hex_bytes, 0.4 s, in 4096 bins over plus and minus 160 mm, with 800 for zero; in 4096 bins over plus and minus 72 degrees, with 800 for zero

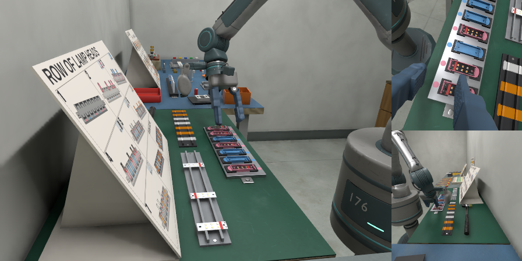R 82 273 807, 10 87 -49, -99 3 -16, 49. Base. Camera 310, 1 35 94, 100 -2 0

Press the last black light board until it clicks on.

7F38A07BD7956667FB751800800800
